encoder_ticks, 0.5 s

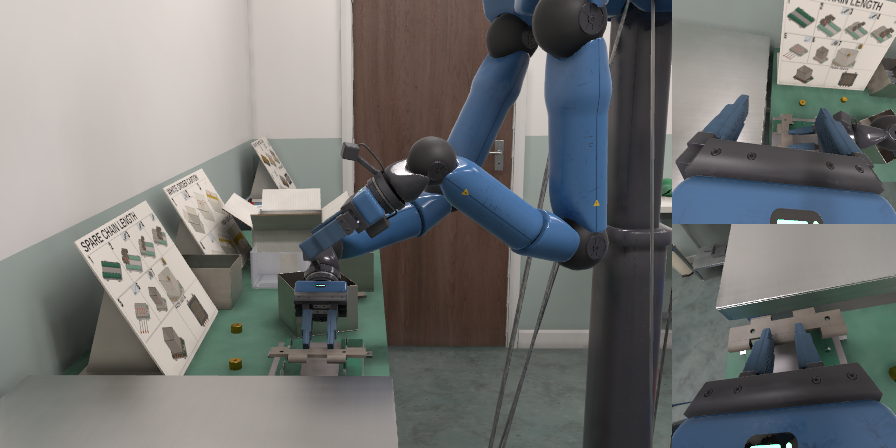R joints -33 23 58 55 -57 101, 489 228 70, 1 82 -57, 100 -1 1, 31. L joints 22 -12 137 24 -75 156, 485 287 266, 81 -9 -57, -11 -99 0, 94. Torso joints 791. Base. Camera 409 1388 512, 4 -98 -19, -100 -4 -1
1676,2309,2706,2670,1394,3201,31,2301,1910,3608,2320,1195,3826,94,791,0,0,2048

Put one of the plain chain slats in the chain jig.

1675,2318,2676,2686,1406,3182,0,2302,1910,3608,2320,1195,3825,94,791,0,0,2048
